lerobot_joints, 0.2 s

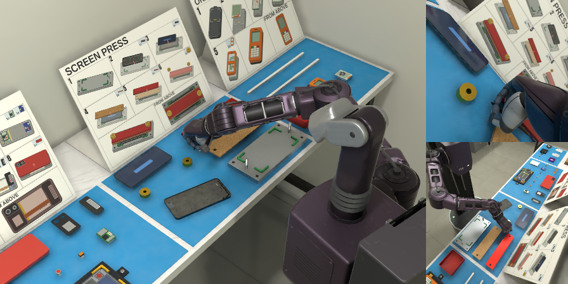R joints 89 29 -105 85 48 -53 59, 632 -78 9, 13 -11 -99, 96 24 10, 0, tips 14 30 91, 16 44 92, 6 38 53, -8 35 47, -18 35 43. Torso joints 547. Base. Camera -378 609 1105, 60 -45 -66, -59 -81 0
{"j1.pos": 89.3, "j2.pos": 28.9, "j3.pos": -104.8, "j4.pos": 85.2, "j5.pos": 48.3, "j6.pos": -52.9, "j7.pos": 59.4, "grip.pos": 0, "thumb_x.pos": 14.2, "thumb_y.pos": 30.3, "thumb_z.pos": 90.5, "index_x.pos": 15.7, "index_y.pos": 44.2, "index_z.pos": 91.9, "middle_x.pos": 5.6, "middle_y.pos": 37.9, "middle_z.pos": 52.9, "ring_x.pos": -8.1, "ring_y.pos": 35.2, "ring_z.pos": 47.3, "little_x.pos": -18.3, "little_y.pos": 35.0, "little_z.pos": 42.8, "t1.pos": 546.7, "forward.pos": 0.0, "left.pos": 0.0, "turn_left.pos": 0.0}

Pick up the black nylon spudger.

{"j1.pos": 90.5, "j2.pos": 28.6, "j3.pos": -104.2, "j4.pos": 86.0, "j5.pos": 49.5, "j6.pos": -54.4, "j7.pos": 59.1, "grip.pos": 0, "thumb_x.pos": 15.2, "thumb_y.pos": 33.8, "thumb_z.pos": 89.0, "index_x.pos": 15.7, "index_y.pos": 42.2, "index_z.pos": 90.9, "middle_x.pos": 5.6, "middle_y.pos": 37.4, "middle_z.pos": 54.4, "ring_x.pos": -8.2, "ring_y.pos": 35.7, "ring_z.pos": 48.8, "little_x.pos": -17.9, "little_y.pos": 34.5, "little_z.pos": 44.3, "t1.pos": 546.8, "forward.pos": 0.0, "left.pos": 0.0, "turn_left.pos": 0.0}
